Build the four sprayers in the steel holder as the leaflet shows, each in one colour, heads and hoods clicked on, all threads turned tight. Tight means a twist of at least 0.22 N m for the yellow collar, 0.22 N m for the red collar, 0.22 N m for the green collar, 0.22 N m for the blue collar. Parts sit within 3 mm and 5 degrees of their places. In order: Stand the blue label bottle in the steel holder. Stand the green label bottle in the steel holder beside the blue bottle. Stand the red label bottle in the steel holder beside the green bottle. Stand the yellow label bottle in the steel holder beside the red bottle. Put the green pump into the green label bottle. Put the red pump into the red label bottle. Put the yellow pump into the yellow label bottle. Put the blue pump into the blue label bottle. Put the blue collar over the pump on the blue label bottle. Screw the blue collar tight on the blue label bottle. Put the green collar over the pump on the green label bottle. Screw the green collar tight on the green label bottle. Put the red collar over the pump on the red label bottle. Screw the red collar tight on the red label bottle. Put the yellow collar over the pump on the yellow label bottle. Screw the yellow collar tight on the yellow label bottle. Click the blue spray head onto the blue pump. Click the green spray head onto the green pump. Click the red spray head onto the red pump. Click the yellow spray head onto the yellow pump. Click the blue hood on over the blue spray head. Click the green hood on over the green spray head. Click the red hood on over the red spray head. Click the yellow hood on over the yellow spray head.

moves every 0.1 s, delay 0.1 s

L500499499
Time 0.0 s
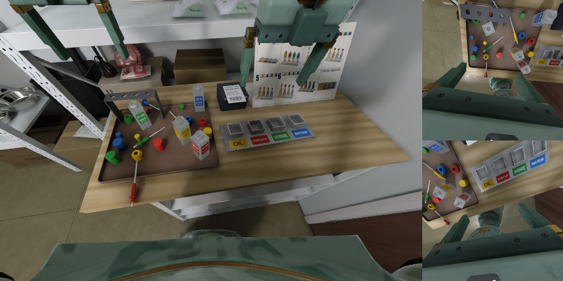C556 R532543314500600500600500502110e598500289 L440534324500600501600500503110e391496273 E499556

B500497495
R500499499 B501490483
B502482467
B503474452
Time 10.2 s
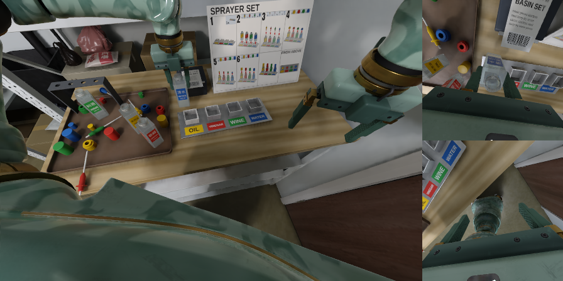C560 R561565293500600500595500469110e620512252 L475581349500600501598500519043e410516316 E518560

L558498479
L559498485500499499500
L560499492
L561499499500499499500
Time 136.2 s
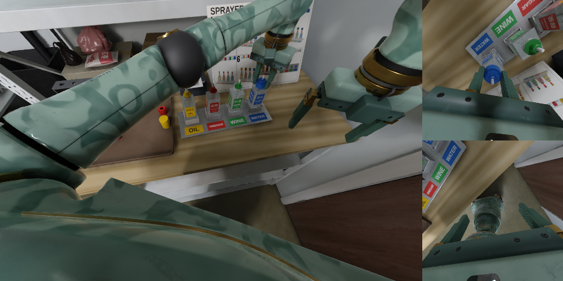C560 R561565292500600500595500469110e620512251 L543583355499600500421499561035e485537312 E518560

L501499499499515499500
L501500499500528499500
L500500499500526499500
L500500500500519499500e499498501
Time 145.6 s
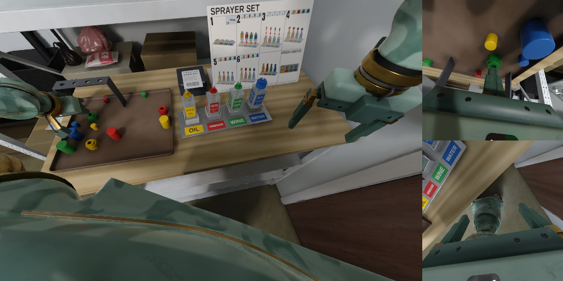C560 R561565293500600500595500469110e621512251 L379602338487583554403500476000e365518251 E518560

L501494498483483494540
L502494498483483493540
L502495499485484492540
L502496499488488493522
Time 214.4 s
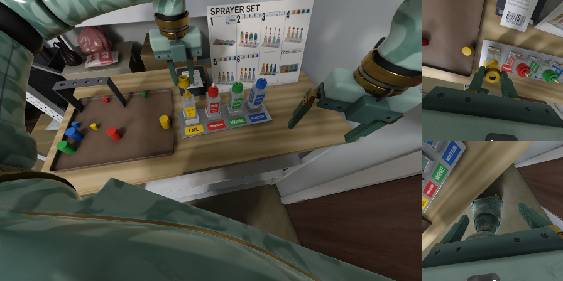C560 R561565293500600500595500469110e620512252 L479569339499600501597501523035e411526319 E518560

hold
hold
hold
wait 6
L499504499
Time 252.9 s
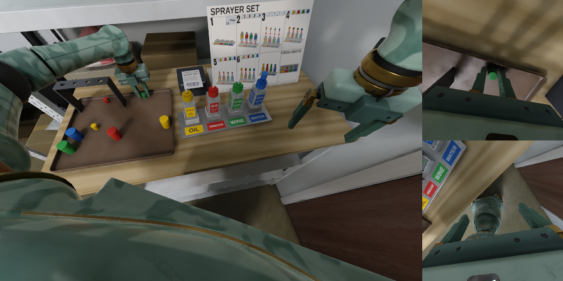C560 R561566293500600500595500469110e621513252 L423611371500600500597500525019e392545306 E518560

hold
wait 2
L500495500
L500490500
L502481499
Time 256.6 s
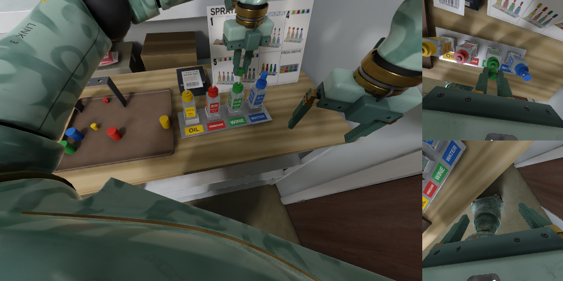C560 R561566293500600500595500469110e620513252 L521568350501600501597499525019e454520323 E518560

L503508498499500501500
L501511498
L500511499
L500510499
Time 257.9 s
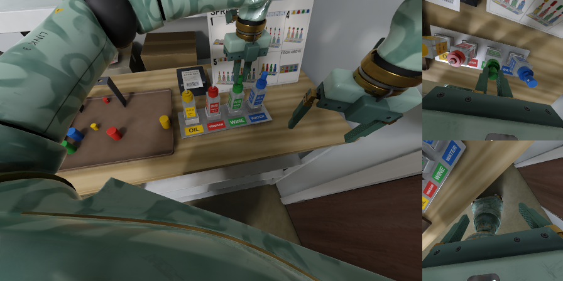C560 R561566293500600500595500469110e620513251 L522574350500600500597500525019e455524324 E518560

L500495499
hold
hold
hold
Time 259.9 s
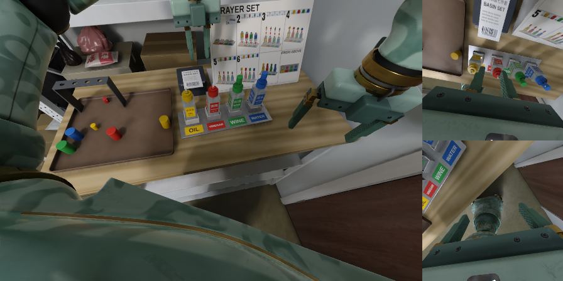C560 R561565293500600500595500469110e621512251 L487559357502600493598499521034e429518323 E518560

L436501512496501500500
L436502512496501500500
L436504512496502500500
L436506511496502500500
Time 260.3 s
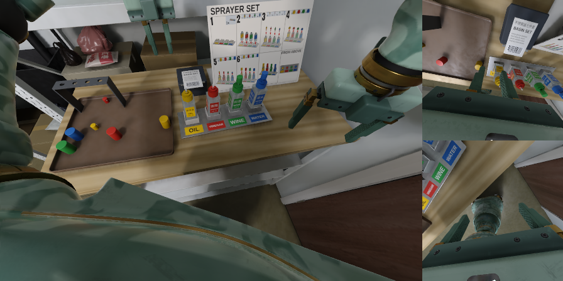C560 R561565293500600500595500469110e621512251 L459559362503599487598499519034e411520318 E518560

L437508510496502500500
L437510510496502500500
L437512510496501500500
L437515509496501500500e490513495
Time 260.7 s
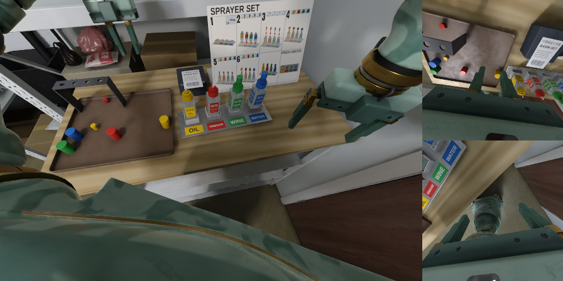C560 R561565293500600500595500469110e621512251 L431563366504598481599499516034e400523313 E518560

L438519508496502500500
L439523507497502500500
L442528505497502501500
L445533502497502501500
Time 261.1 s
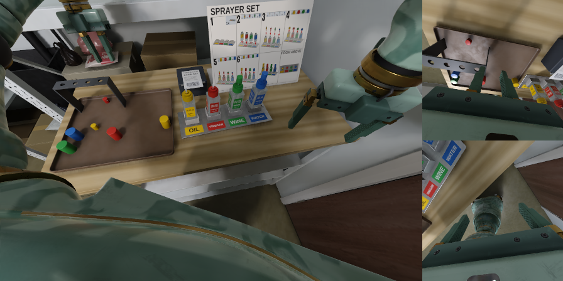C560 R561566293500600500595500469110e621513251 L404572369505597475599499514034e398529311 E518560

L453541498497502500500
L462546495497501501500
L476540494498501501500
L489531494499501501500
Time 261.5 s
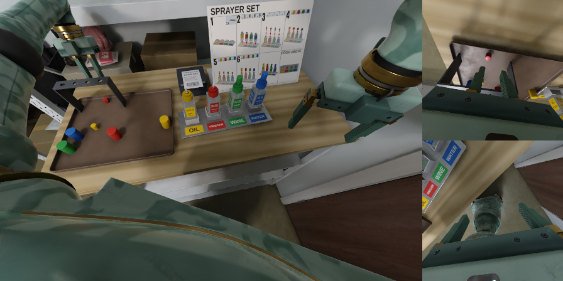C560 R561566293500600500595500469110e621512251 L385590368505595469599499512034e403536315 E518560

L495520495
L498511497
L499505499
hold
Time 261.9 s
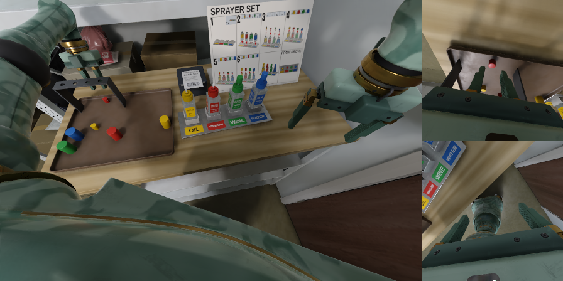C560 R561565293500600500595500469110e621512252 L383598366504595469599499511034e402541314 E518560

hold
hold
hold
L501503497499500500500
L501508493
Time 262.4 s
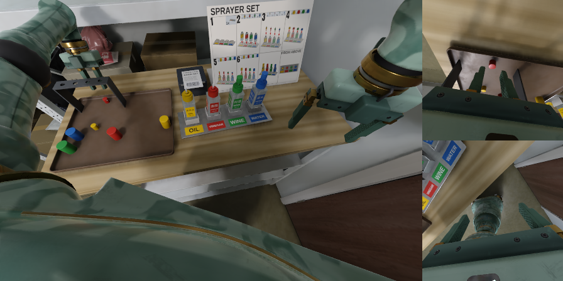C560 R561566293500600500595500469110e621512252 L383598366504595468599500511034e402541314 E518560

L501516491
L501522491
L501519493
L501512495
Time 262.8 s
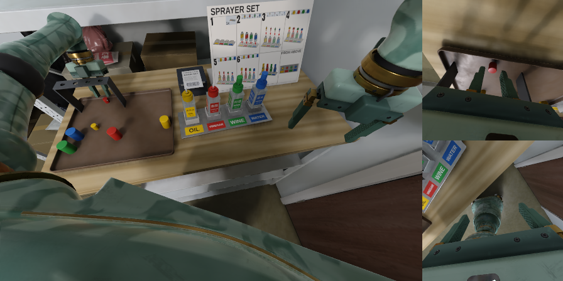C560 R561566293500600500595500469110e621512252 L384606363504595468599500511034e397545310 E518560

L500507496
L500504497
L500502499
hold
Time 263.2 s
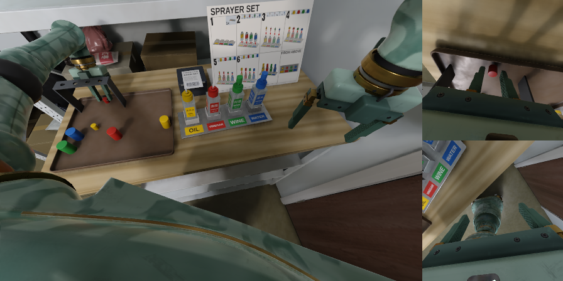C560 R561566293500600500595500469110e621512252 L384609361504595468599500511034e395547309 E518560

hold
L500499499500500500466
hold
hold
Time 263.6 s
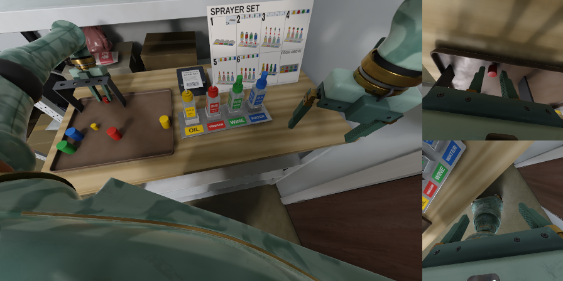C560 R561566293500600500595500469110e621512252 L384609361504595468599500511021e396547309 E518560

hold
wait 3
Le499496500
hold
hold
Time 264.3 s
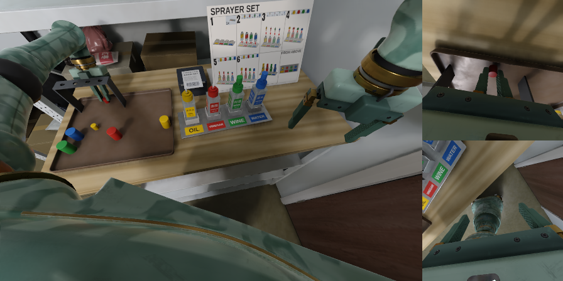C560 R561565293500600500595500469110e621512252 L384609361504595468599500511019e395546309 E518560

L500495500e501495503
L499489502e502492503
L500481506
L499474508
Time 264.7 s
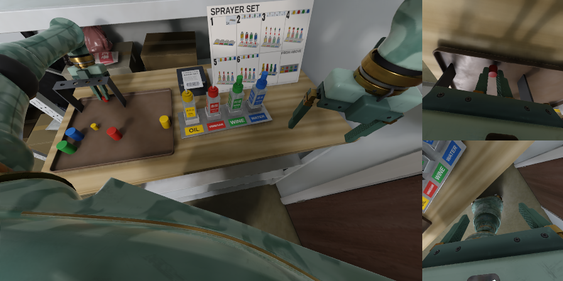C560 R561565293500600500595500469110e621512252 L384607362504595468599500511019e396544309 E518560

L499468511
L498464513
L503462511500500501500
L515463506499498501500e508483503
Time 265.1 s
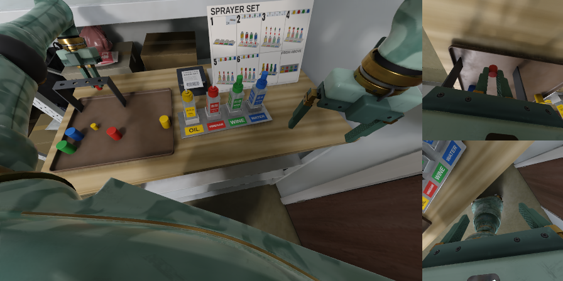C560 R561565293500600500595500469110e621512252 L383593367505595468599499512019e406538316 E518560

L524464501499495501500e484488492
L534470496500493500500e472491485
L543476492500492499500
L551481488499492499500
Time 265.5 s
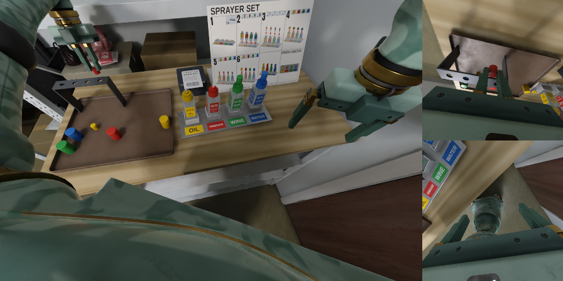C560 R561565293500600500595500469110e621512251 L393578368505595469598501518019e402532314 E518560

L557483486498491499500
L559485485498490499500
L560487485499490499500
L560489485499490499500
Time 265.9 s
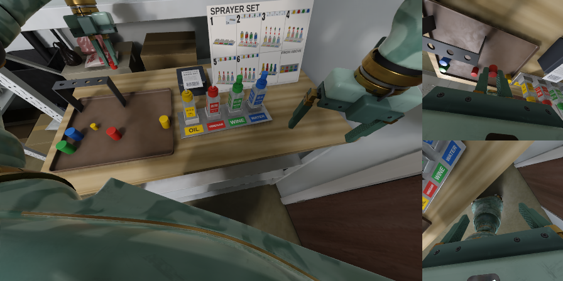C560 R561565293500600500595500469110e620512251 L417570364509595469595501531019e396527310 E518560

L560490484499490498500
L561491484499491499500
L561492484500491499500
L562494484500490499500
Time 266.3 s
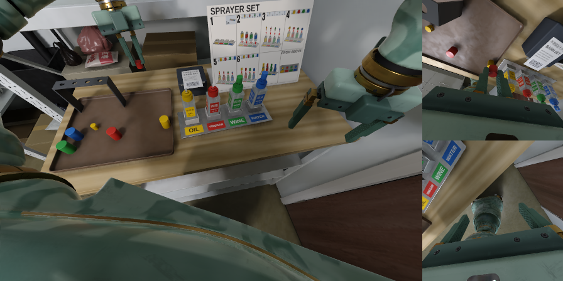C560 R561565293500600500595500469110e621512251 L444566358514595471590501544019e400524312 E518560

L561495484499490499500
L561496484499490499500
L561498484500490499500
L560500484500491499500
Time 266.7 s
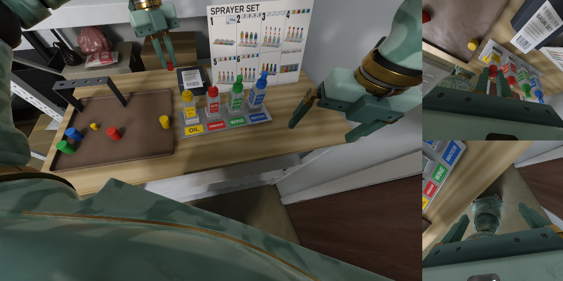C560 R561565293500600500595500469110e620512251 L471564351518595473582501557019e409521317 E518560

L558502485500491499500
L548505487500492499500
L534507490500495499500e519505506
L521507494500497499500e512507504
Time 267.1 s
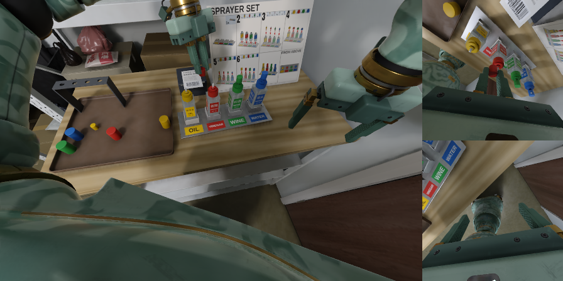C560 R561565293500600500595500469110e620512251 L495565346521595476574500567019e422520322 E518560

L511506497
L504504498
L501502499
hold
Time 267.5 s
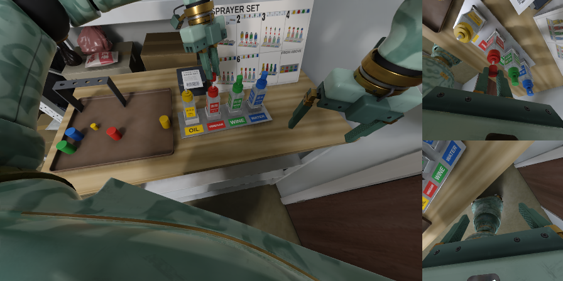C560 R561565293500600500595500469110e620512251 L501568344523595477572500569019e425522323 E518560

L500499499
hold
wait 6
L500504499
L500508498
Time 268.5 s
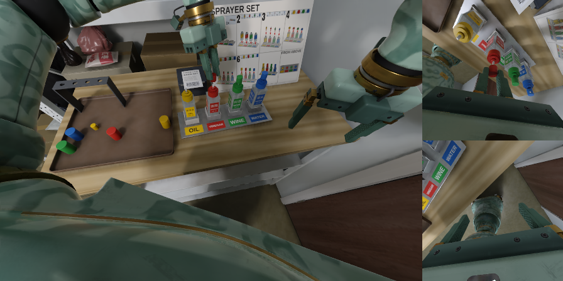C560 R561565293500600500595500469110e620512251 L501568344523595476572500569019e425522323 E518560

L500509498
L500508499
L499508499
L499510499
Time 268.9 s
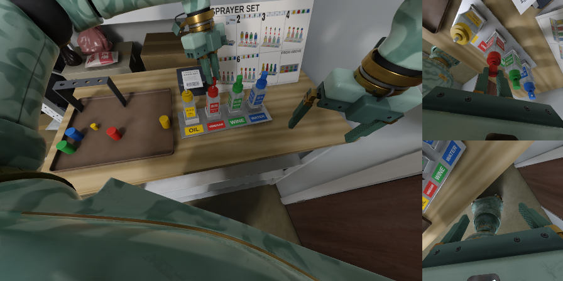C560 R561565293500600500595500469110e620512252 L501571344523594477572500569019e425524323 E518560

L499512500500499501500
L499513500
L499509499500500501500
L499508499
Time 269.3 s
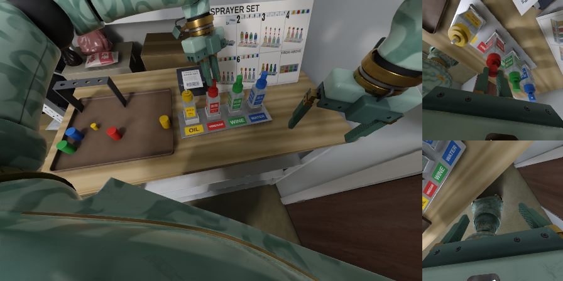C560 R561565293500600500595500469110e620513252 L501573344524594477572499570019e425525323 E518560

L499504500
L499500499
L500497499
L500496499
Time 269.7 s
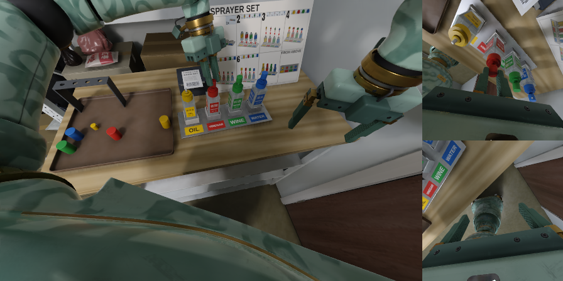C560 R561565293500600500595500469110e620512252 L501573344523595477572500570019e425524323 E518560

L500496499
hold
hold
L500499500
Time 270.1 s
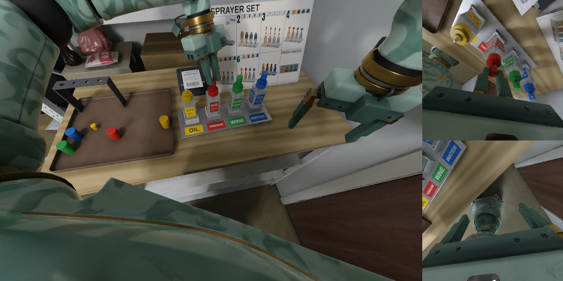C560 R561565293500600500595500469110e620512251 L501572344523595477572500569019e425524323 E518560

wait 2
L500502499
L500504499500500500516
L499503500
hold
